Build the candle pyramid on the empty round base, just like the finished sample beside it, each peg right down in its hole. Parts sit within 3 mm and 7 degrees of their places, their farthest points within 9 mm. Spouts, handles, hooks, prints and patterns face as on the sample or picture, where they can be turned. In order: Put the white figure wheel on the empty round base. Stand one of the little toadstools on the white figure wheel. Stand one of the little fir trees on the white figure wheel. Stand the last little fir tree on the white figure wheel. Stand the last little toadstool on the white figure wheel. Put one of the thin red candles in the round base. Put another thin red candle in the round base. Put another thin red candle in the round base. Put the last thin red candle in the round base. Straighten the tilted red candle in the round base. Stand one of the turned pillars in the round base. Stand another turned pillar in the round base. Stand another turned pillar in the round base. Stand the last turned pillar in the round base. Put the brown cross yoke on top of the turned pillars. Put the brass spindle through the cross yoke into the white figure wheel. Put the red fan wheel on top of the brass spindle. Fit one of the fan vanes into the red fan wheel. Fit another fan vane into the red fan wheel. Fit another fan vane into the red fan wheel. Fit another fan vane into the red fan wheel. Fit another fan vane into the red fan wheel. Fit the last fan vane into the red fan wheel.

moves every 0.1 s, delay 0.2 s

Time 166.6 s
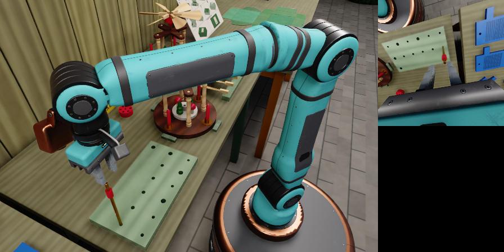C543 R452628342500600500457500410030

R501499500
hold
R501501500
R501510500
R501520500
R501528500
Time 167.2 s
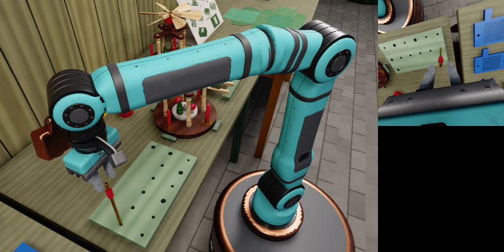C543 R452631341500600500457500410030

R502530500
R502526500
R502520500
R501512500
R501506500
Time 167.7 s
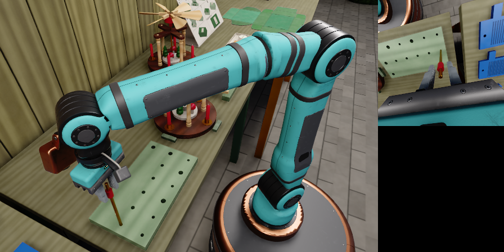C543 R452642341500600500457500410030

hold
hold
R501499500500500501476
hold
hold
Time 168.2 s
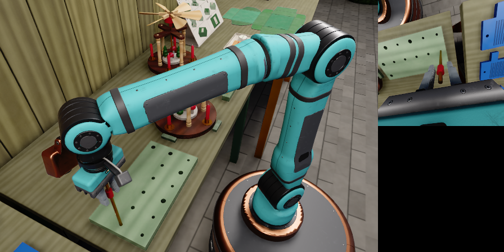C543 R452643341500600500457500410025

hold
R502496500
R502486500500500500500
R502474500
R501467500
R501469500
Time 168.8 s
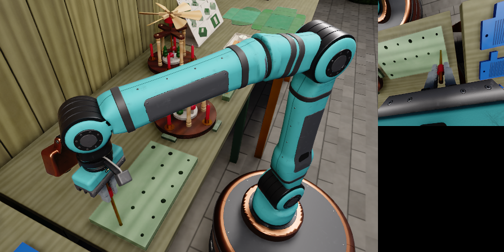C543 R452640341500600500457500410015

R501478500
hold
hold
hold
hold
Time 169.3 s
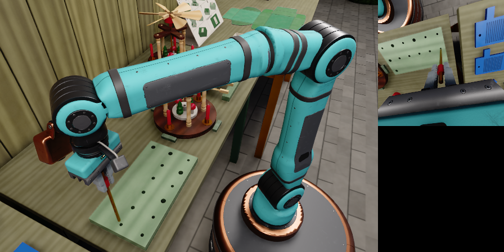C543 R452632341500600500457500410015

hold
R502498501
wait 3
R502499500
hold
hold
R504483506500499500500
R506469514
